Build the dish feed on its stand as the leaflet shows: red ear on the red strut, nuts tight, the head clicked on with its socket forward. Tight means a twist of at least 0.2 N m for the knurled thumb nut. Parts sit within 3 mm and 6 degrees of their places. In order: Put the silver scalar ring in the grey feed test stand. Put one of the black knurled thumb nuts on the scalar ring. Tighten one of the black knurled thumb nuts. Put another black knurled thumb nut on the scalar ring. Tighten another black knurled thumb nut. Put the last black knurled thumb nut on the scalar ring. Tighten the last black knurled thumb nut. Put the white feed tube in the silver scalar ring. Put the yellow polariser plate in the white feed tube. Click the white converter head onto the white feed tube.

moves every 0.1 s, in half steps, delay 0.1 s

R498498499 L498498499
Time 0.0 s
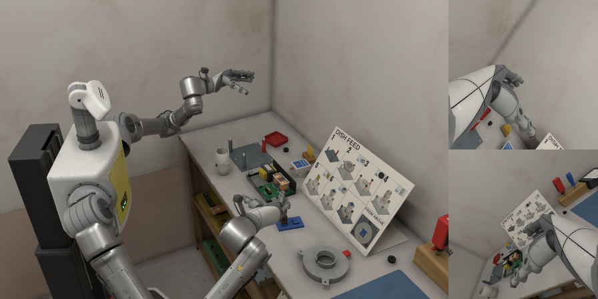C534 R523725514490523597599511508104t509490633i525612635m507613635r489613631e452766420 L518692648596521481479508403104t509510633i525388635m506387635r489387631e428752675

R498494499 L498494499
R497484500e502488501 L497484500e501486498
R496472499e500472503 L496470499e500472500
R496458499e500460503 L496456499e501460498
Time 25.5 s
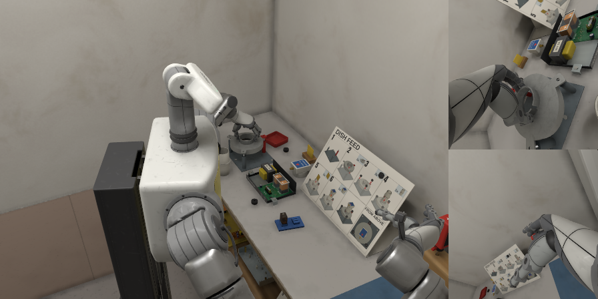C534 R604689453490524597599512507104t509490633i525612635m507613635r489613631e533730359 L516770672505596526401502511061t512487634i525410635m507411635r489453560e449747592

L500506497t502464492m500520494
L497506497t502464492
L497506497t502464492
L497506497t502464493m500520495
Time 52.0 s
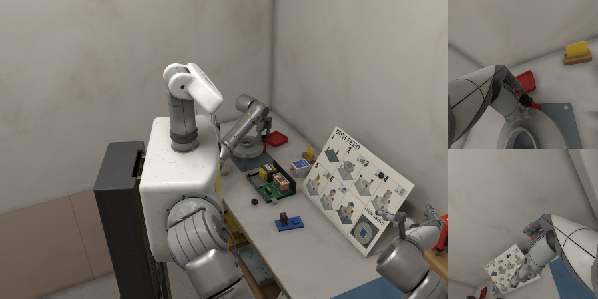C534 R604689453490524597599512507104t509490633i525612635m507613635r489613631e533730359 L536775681501600499445499416020t514475634i516424635m507454579r489457571e477751591

L500496497502384504500
L501496498502384504500t500497500i500501500
L500496500502384504500t501494500i500505500e609460506
L500498500501384506500t501494500
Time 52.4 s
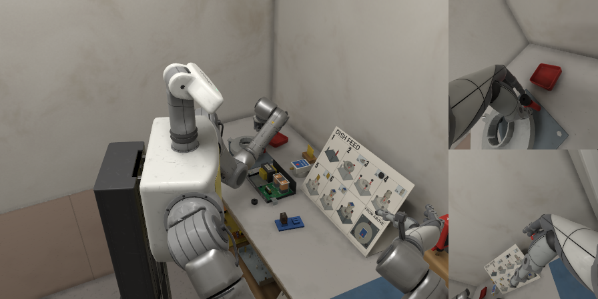C534 R604689453490524597599512507104t509490633i525612635m507613635r489613631e533730359 L536775681502600499524499403019t514474634i516424635m507453580r489457571e500752584

L497496500501384506500t501495500i500505500
L498494499500394503500t501495500i500505500
L498494499500436503500t500497499i500502499
L497496497500482503500t500492498i501508498m500500498r500499498
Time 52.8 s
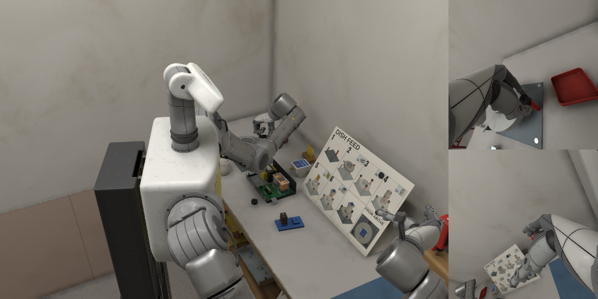C534 R604689453490524597599512507104t509490633i525612635m507613635r489613631e533730359 L536775681501600500581499442013t515470635i516429635m507453580r489457571e520739590

L497496497500512503500t501486495i502515495m500500496r500500497
L497496497502530501500t501483495i502516495
L497496497500558500500t501483495i502516495m500500497r500500497
L497496497500586500500t501483495m500500497r500500497
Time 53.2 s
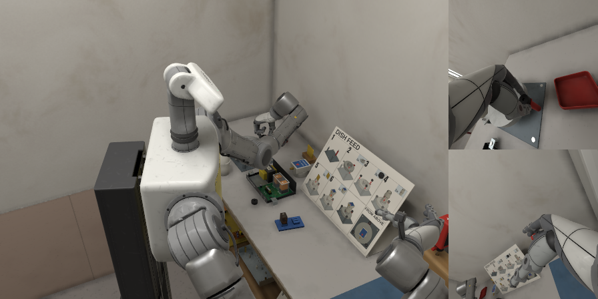C534 R604689453490524597599512507104t509490633i525612635m507613635r489613631e533730359 L537775681500600500588500452010t516468634i516430635m507453578r489456569e520739590

L497496497501602498500t501483495m500500497r500500497e413564470
L497496497501606498500t501483495m500500497r500499497
L497496497501608498500t501483495m500500497r500499497
L497496497500608497500t501483495m500500497r500499497
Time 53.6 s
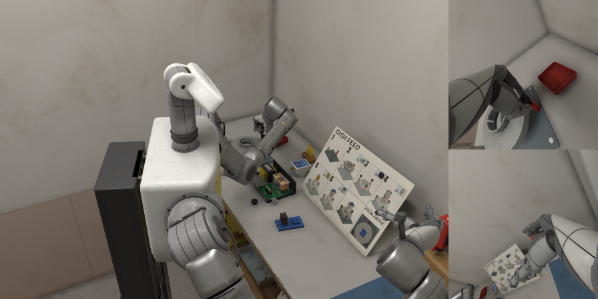C534 R604689453490524597599512507104t509490633i525612635m507613635r489613631e533730359 L536775681499600500536500407010t516467634i516431635m507453574r489456565e504750584

L497496497500606497500t501483495m500500497r500499497
L497496497500606497500t501484495i503516495m500500497
L497494497500606497500t501484495m500499497r500499498
L498494499500606497500t501484495r500498499
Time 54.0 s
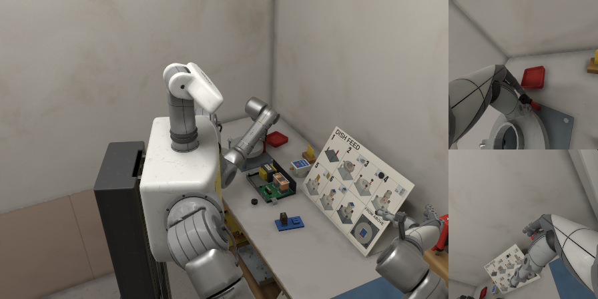C534 R604689453490524597599512507104t509490633i525612635m507613635r489613631e533730359 L536775681499600500462500407009t516467634i516430635m507453570r489455561e485753587

L497496500498608496500t501484495
L497496497498608496500t501484495
L497494497497606497500t501484495
L498494499497606497500t501484495e506418578
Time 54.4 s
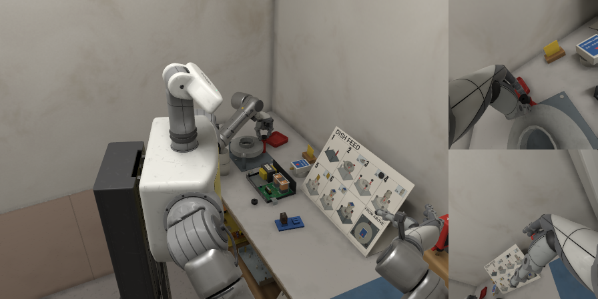C534 R604689453490524597599511507104t509490633i525612635m507613635r489613631e533730359 L536775681499600501409499459010t516467634i517430635m507452568r489453560e469743601

L498494499497606497500t501484495
L500494497497600497500t501488497i502512497
L498494499497572497500t500495499i500504499
L497494497498540499500t500499500i500499500
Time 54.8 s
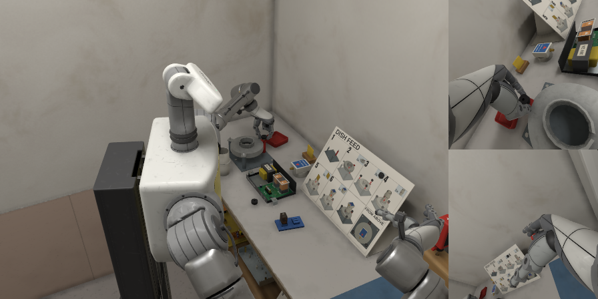C534 R604689453490524597599512507104t509490633i525612635m507613635r489613631e533730359 L536775681499600501403499523010t516468634i517431635m507452568r489453560e473726616

L497494497500518500500t500500499i500499500
L497494497500502500500i500499500
L500498497500460500500t500501500i500499500
L500498497500416500500t500502500i500497500e439580448
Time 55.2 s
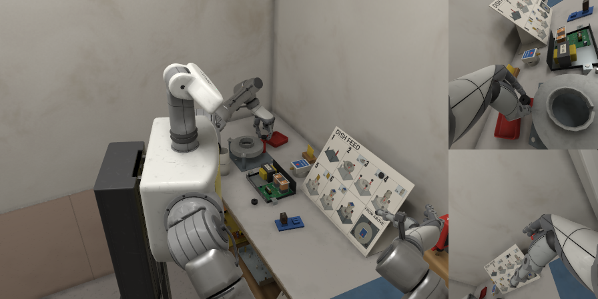C534 R604689453490524597599512507104t509490633i525612635m507613635r489613631e533730359 L536775681500600500412500548013t515469634i517429635m507452568r489453560e478721619

L497496497500390500500t499503500i500497500
L497496497501384498500i500499500
L498498496501384498500t500503500i500499500m500501504r500502503e495588418
L500498497503386497500m500501506r500503507
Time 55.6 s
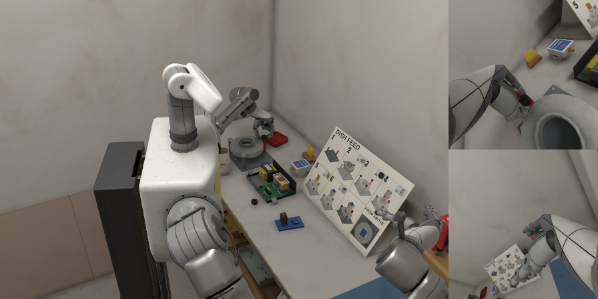C534 R604689453490524597599511507104t509490633i525612635m507613635r489613631e533730359 L536775681499600499402499482017t515472634i517426635m507452568r489453560e467737607

L501498498503384500500i500499500m500500506r500503507
L501498498503384500500m500500507r500501507e586554431
L501498498502384501500m500500506
L500498497503384503500i500499500m500500502r500500503
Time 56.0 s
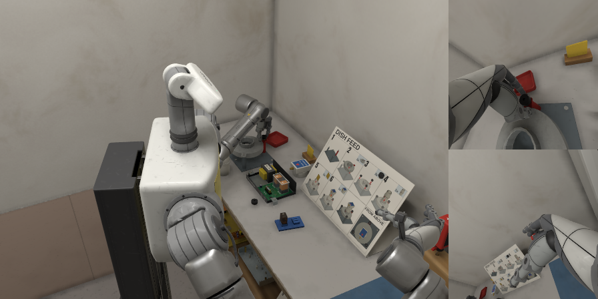C534 R604689453490524597599512507104t509490633i525612635m507613635r489613631e533730359 L536775681501600499446499416019t515474634i517425635m507452575r489456568e476751592

L500496497502384504500m499500502
L501496498502384504500t500499500i499501500m499500502
L501496498502386504500t500496500i499504500
L500496497502384504500m500500501e606444520
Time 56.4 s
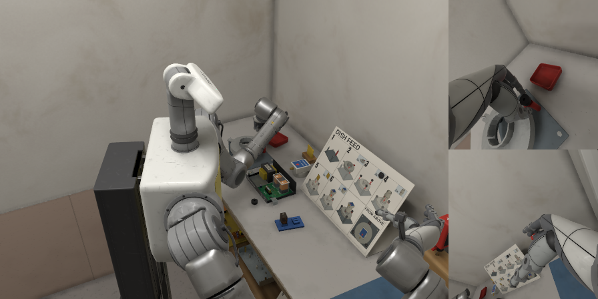C534 R604689453490524597599512507104t509490633i525612635m507613635r489613631e533730359 L536775681502600499524499403019t515474634i517424635m507453579r489456571e499752585

L498496499500384503500t501496500i500505500
L497496500500392503500t500497500i500505500
L498496499499430504500t500497500i500505500
L498494496t500499500i500502500
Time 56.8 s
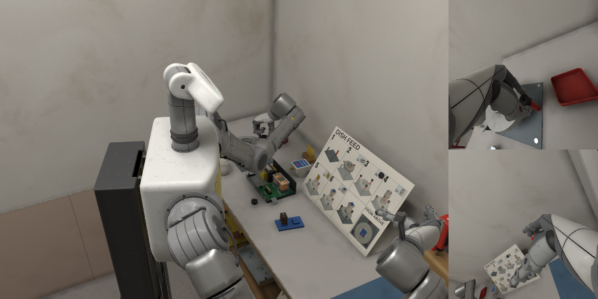C534 R604689453490524597599512507104t509490633i525612635m507613635r489613631e533730359 L536775681502600500586499449013t515470634i516429636m507453580r489456571e519739590

L498494496500494503500t500493498i501508497m500500498r500500499
Lt501486496i502514495m500500496r500500497
Lt501484496i502516495
Lt501484495i502516495m500500497r500500497
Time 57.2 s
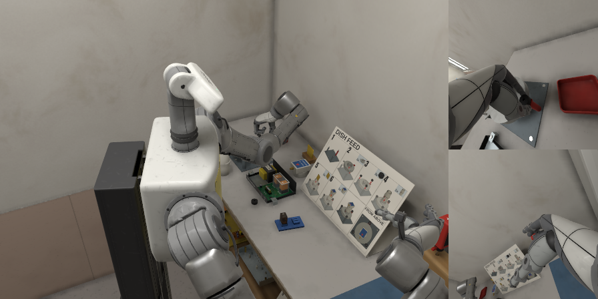C534 R604689453490524597599511507104t509490633i525612635m507613635r489613631e533730359 L536775681500600500592500461011t515469634i516431635m507453579r489456570e522735592

Lt501485495m500500497r500500497
Lt501485496i503516495m500500497r500500497
L498494499t501485496m500500497r500499497
Lt501485496m500500497r500499497
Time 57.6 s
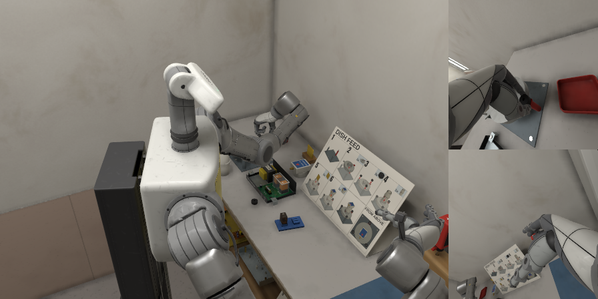C534 R604689453490524597599512507104t509490633i525612635m507613635r489613631e533730359 L536775681499600500592500461010t516468633i516431635m507453574r489456566e522735592

Lt501485496m500500497r500499497
Lt501485496m500500497r500499497
Lt501485496m500500497
L498494499501508498500t501485496m500499498r500499498
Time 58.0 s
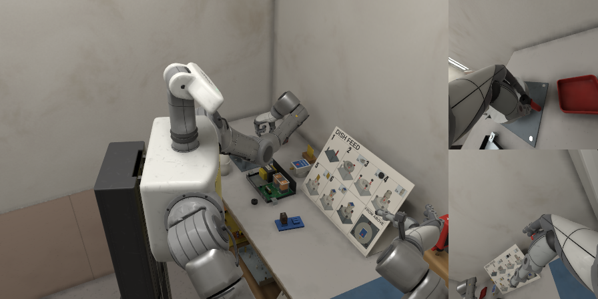C534 R604689453490524597599512507104t509490633i525612635m507613635r489613631e533730359 L536775681499600500592500461010t516468634i517431635m507453571r489455562e522735593

L498494499501524498500t501485496m500499498r500499499
L498494499500550500500t501485495
L498496499500578500500t501485496
L498496499500598500500t501485495
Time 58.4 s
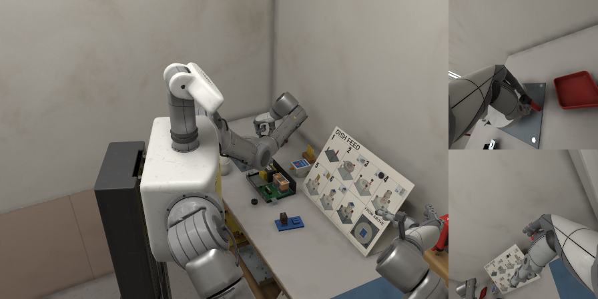C534 R604689453490524597599512507104t509490633i525612635m507613635r489613631e533730359 L536775681500600500587500450010t516468634i517431635m507452568r489454560e518740590

L497494497501606498500t501485496e408560476
L497494497501606498500t501485495
L498496499500606497500t501485495
L498496499500606497500t501485495
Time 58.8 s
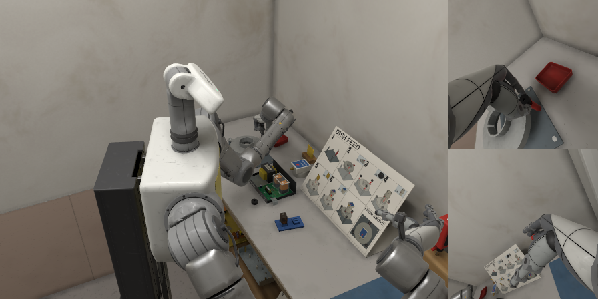C534 R604689453490524597599512507104t509490633i525612635m507613635r489613631e533730359 L536775681499600500527500404010t516468634i517431635m507452567r489454560e501752585

L497494497500606497500t501485495e396500529
L497494497500606497500t501484495
L497494497498606496500t501485496
L497494497498606496500t501485496
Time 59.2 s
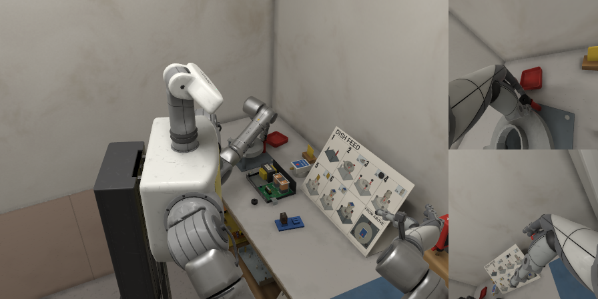C534 R604689453490524597599512507104t509490633i525612635m507613635r489613631e533730359 L536775681498600501454500411010t516468634i517431635m507452567r489454560e480752590

L497494497497606497500t501485496
L497494497497606497500t501485495e466428576
L497494497497606497500t501484495
L497494497497606497500t501485495
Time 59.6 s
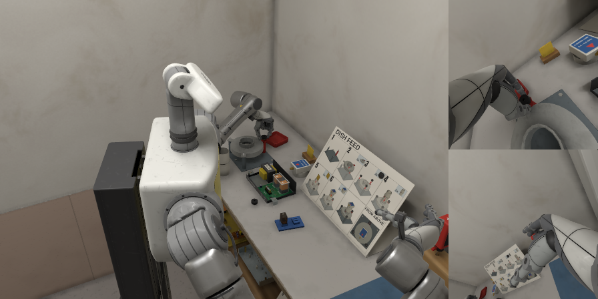C534 R604689453490524597599511507104t509490633i525612635m507613635r489613631e533730359 L536775681498600501405499468010t516468634i517431635m507452567r489454560e467741603

L497494497497606497500t501484495
L497494497497586497500t501492498i501508498
L497492497497554497500t500500501i500499500
L497492497497526500500t500501500
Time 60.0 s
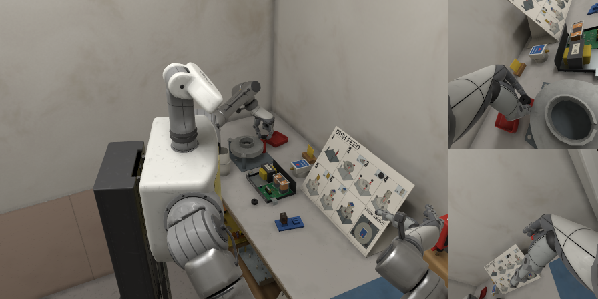C534 R604689453490524597599512507104t509490633i525612635m507613635r489613631e533730359 L537775681500600501407500537011t515469634i517432635m507452567r489454560e474724617

L497494497499514502500i500499500
L497496497499482502500t500500499
L498498499500436500500t500501500i500499500e449564461
L497500497500400500500t499503500i500497500
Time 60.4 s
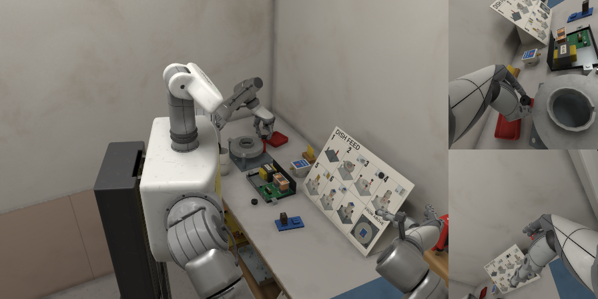C534 R604689453490524597599512507104t509490633i525612635m507613635r489613631e533730359 L537775681500600500411500545014t515471634i517429635m507452567r489454560e476720619

L495498496500388500500i500497500e446596424
L498496496501386498500m500500501r500501501
L500498497503384500500i500498500m500501506r500502505e508584418
L501498498503384500500r500501506
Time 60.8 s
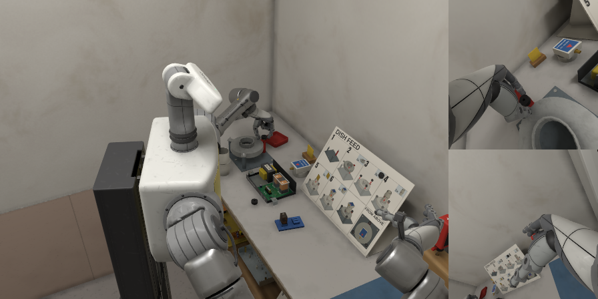C534 R604689453490524597599511507104t509490633i525612635m507613635r489613631e533730359 L536775681499600499404499473018t515473634i517427635m507452567r489454560e466738605

L501498498503386500500t500501500m500500506r500501506
L500498497503386500500m500500507r500501506
L500498497503386503500i499499500
L500498497502386504500m500501504r500501503
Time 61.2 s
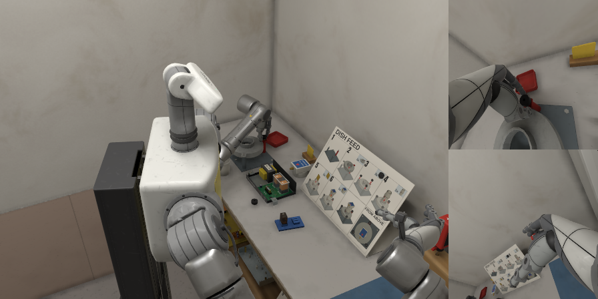C534 R604689453490524597599512507104t509490633i525612635m507613635r489613631e533730359 L536775681501600499453499412019t515474634i517425635m507452575r489456568e477751591

L501498498502384504500m500500502
L500496500502384504500t500497500i500503500
L498496499502386504500t501496500i500505500
L498496499502386504500
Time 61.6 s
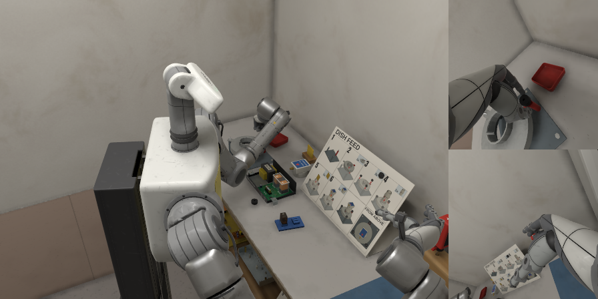C534 R604689453490524597599512507104t509490633i525612635m507613635r489613631e533730359 L536775681501600499532499405019t515474634i516424635m507453580r489457571e500751586

L500496497500386503500t500497500i500505500
L500494497502412504500t500497500i500505500
L498496496502460504500i500501500
L497498497500500503500t500497501
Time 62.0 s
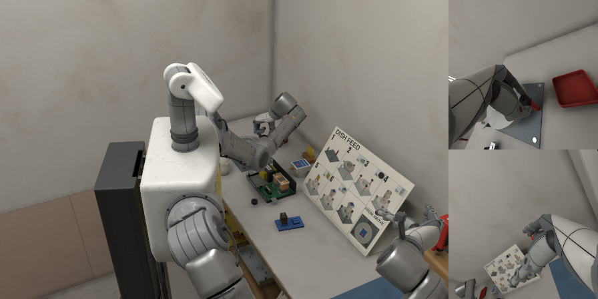C534 R604689453490524597599512507104t509490633i525612635m507613635r489613631e533730359 L537775681501600500585499447013t515470634i516429636m507453580r489457571e519738591

L497496497499520502500t500498499i501506498
L497496497500542500500t501491498i502513497m500500497r500499498
L498498499500574500500t501485495i503518495r500500497
L498498496501596498500t501484495i502518494m500500496r500500497e415564471
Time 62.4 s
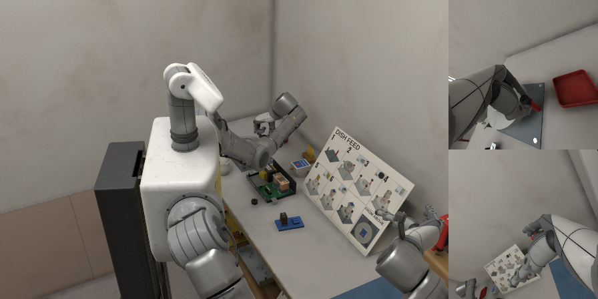C534 R604689453490524597599511507104t509490633i525612635m507613635r489613631e532730359 L537775681500600500584500446012t515469634i516430635m507453580r489457571e517741590

L498496496501604498500t501483495i502518494m500500497r500500497
L497496497501604498500t501484495m500500497r500500497
L497498497498604499500t501484495m500500497r500500497
L497496497500606497500t501484495m500500497r500499497e398512517
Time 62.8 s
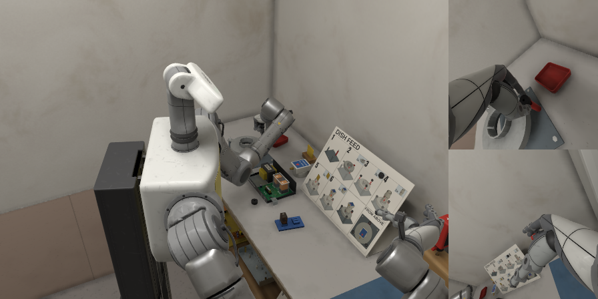C534 R604689453490524597599512507104t509490633i525612635m507613635r489613631e533730359 L537775681499600500524500403010t516468634i516431635m507453575r489456566e499752585

L497496497500606497500t501484495m500500497r500499497
L497496497500604497500t501484496m500500497r500499497
L497496497498604496500t501484496m500500497
L497496497498604496500t501484495m500500497r500499498
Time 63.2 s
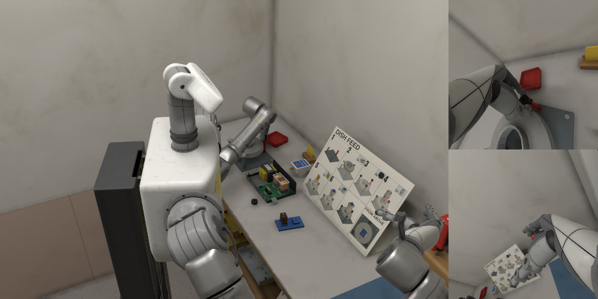C534 R604689453490524597599512507104t509490633i525612635m507613635r489613631e533730359 L537775681498600501452500412010t516468634i516431635m507452571r489455562e479752590

L496496499497604497500t501484495m500499498
L496496499497604497500t501484495r500498499e469428573
L496496499497604497500t501484495
L498496499497604497500t501484495
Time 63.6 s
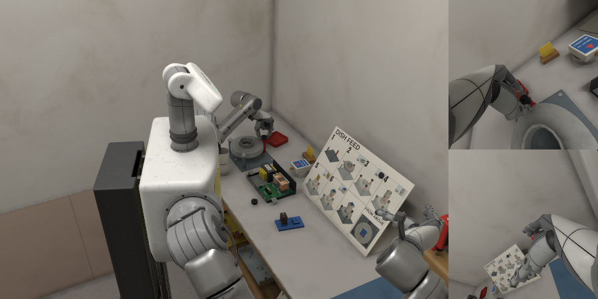C534 R604689453490524597599511507104t509490633i525612635m507613635r489613631e533730359 L537775681498600501409499459010t516468634i516431635m507452568r489454561e466740604

L498496499497606497500t501484495
L497494500497588497500t500492498i501509498
L497494500498554499500t500499500i500499500
L497494497497526500500t500500499
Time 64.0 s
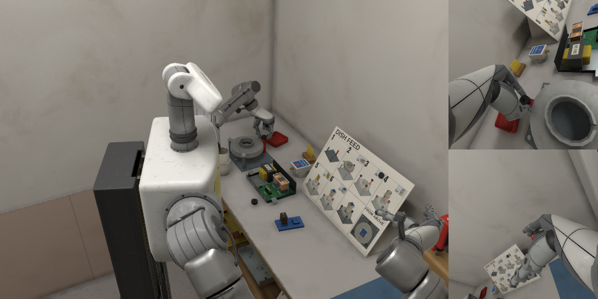C534 R604689453490524597599512507104t509490633i525612635m507613635r489613631e533730359 L537775681500600501407500538011t515469634i516432635m507452568r489453560e473723617

L497496497497512500500t500501500i500499500
L497496500500506500500i500499500
Lt500501500
Lt499504500i500495500m500500501
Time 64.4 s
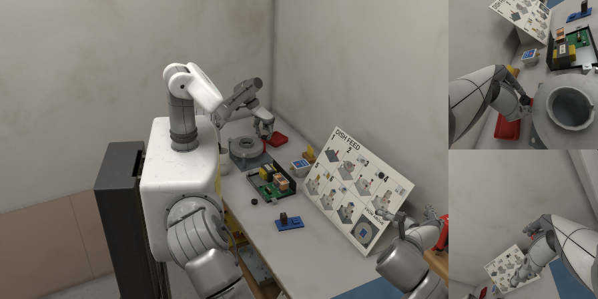C534 R604689453490524597599512507104t509490633i525612635m507613635r489613631e533730359 L536775681501600500413500550014t515470634i516429636m507451568r489453560e478719620

Li500495500m500499504r500502505
Li500496500m500500506r500501505
Li500499500m499500506r500501506
L498498496m499501506r500501506
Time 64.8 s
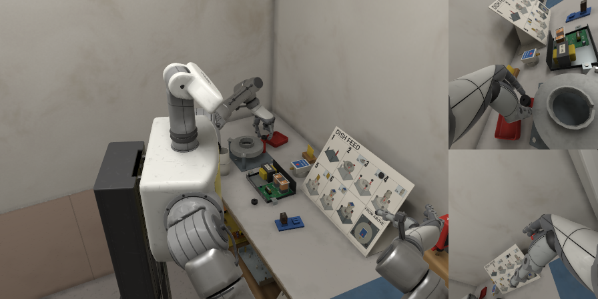C534 R604689453490524597599512507104t509490633i525612635m507613635r489613631e533730359 L536775681500600500413500550020t515474634i516424636m507451572r489455564e478719620

Lm500501503
L497500497m500500502r500502504
Lm500500502
hold
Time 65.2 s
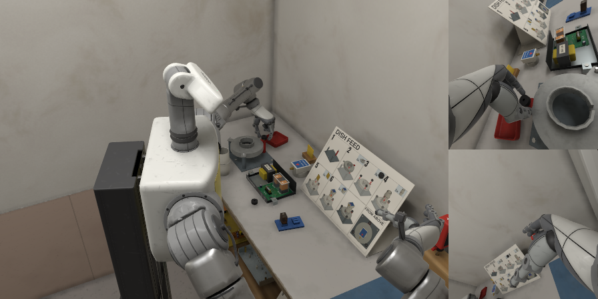C534 R604689453490524597599512507104t509490633i525612635m507613635r489613631e533730359 L536775681500600500413500550020t514474634i516424636m507452577r489456570e477719620

Lm500500502
L498496496500492500500m500500502
L498498496499456502500e463546475
L497498497500416500500
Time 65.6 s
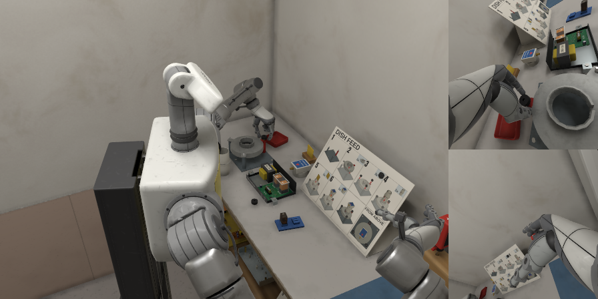C534 R604689453490524597599512507104t509490633i525612635m507613635r489613631e533730359 L536775681500600500412500548020t514474634i516424636m507453579r489457571e477719619

L497498497501392498500
L497496497501386498500e457590423
L498498496501386498500
L501498498501386498500e524580421
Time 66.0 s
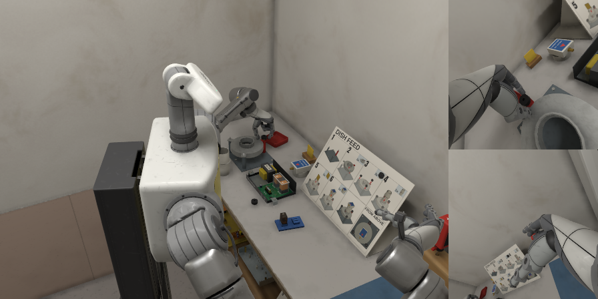C534 R604689453490524597599511507104t509490633i525612635m507613635r489613631e533730359 L536775681499600499402499482020t514474634i516424636m507453580r489457571e465736608

L503500497503386500500
L503498497503386500500
L500498497503386503500
L501498498503386503500
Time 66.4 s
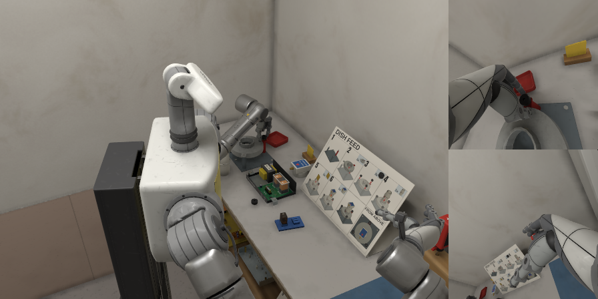C534 R604689453490524597599512507104t509490633i525612635m507613635r489613631e533730359 L536775681501600499445499417020t514474634i516424636m507453580r489457571e473750593

L503498497502386504500
L503498497500386503500t500499501i500502500
L501498498500388503500t501496501i500506500
L500498497502386504500t501496500
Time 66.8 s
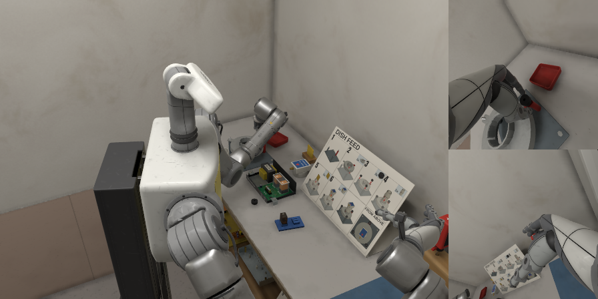C534 R604689453490524597599512507104t509490633i525612635m507613635r489613631e533730359 L536775681502600499522499403020t514474634i516424636m507453580r489457571e496752586

L500498497501386506500t501494500i500506500
L500496497499394504500t501494500i500506500
L500496497499436504500t500499500i500501500
L498496496500482503500t500494498i501508498m500500499r500500499
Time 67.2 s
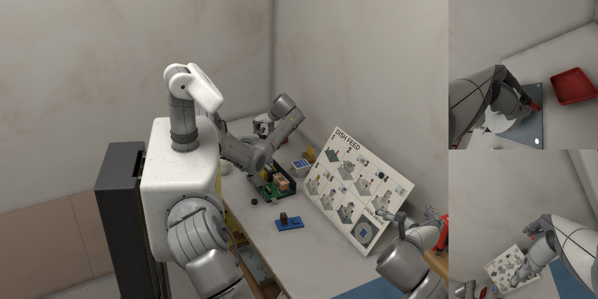C534 R604689453490524597599512507104t509490633i525612635m507613635r489613631e533730359 L536775681501600500585499447013t515470635i516429636m507453580r489457571e517740590

L497496497500514503500t501488496i502514495m500500496r500500497
L497496497500530500500t502483495i503518494
L498496499500558500500t501483495m500500497r500500497e451544481
L500496497500586500500t501483495i502518494m500500497r500500497
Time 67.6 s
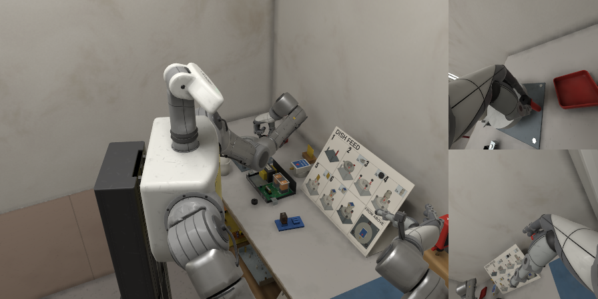C534 R604689453490524597599511507104t509490633i525612635m507613635r489613631e533730359 L536775681500600500584500446011t515469634i517431635m507452577r489457569e518740590

L498496496500602500500t501483495m500500497r500500497
L497496497500606497500t501483495m500500497r500499497e402546484
L497496497500606497500t501483495i503518494m500500497r500499497
L498496496501604498500t501483495m500500497r500499497
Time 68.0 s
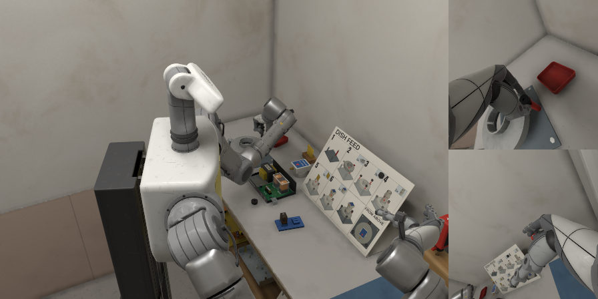C534 R604689453490524597599512507104t509490633i525612635m507613635r489613631e533730359 L536775681499600500533500406010t515468634i516431635m507452574r489457565e500751586

L497496497501604498500t501483495m500500497r500499497
L497496497500604497500t501484495m500500497
L497496497498606496500t501484495m500499497r500499498
L497496497498606496500t501484495r500499499
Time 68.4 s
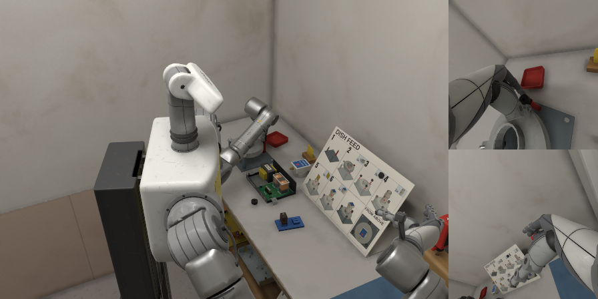C534 R604689453490524597599512507104t509490633i525612635m507613635r489613631e533730359 L536776681498600501461500408010t516468634i516431635m507452570r489455562e480752589

L497496497497604497500t501484495r500498499
L497496497497604497500t501484495
L497496497497604497500t501484495
L497496497497606497500t501484495e514418571
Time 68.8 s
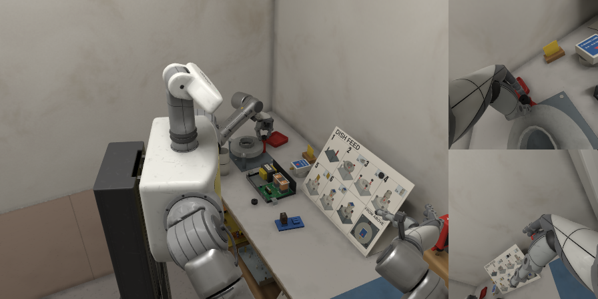C534 R604689453490524597599511507104t509490633i525612635m507613635r489613631e533730359 L536776681498600501413499451011t516468634i516431635m507451568r489454560e465741602

L496496499497606497500t501484495
L497494497497598497500t500488497i502514496
L497494497497570497500t500496499i501504499
L497494497498538499500t500499500i500499500
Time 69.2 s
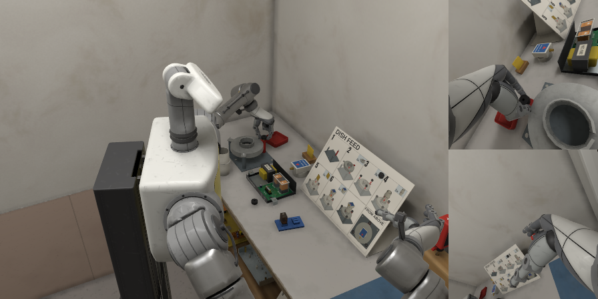C534 R604689453490524597599512507104t509490633i525612635m507613635r489613631e533730359 L536776681499600501403499524011t516468634i516431635m507451568r489453560e472724617

L497494497500518500500t500500499i500499500
L497496497500502500500t500500499i500499500
L498498499500460500500t500501500
L498498499500416500500t500503500i500498499
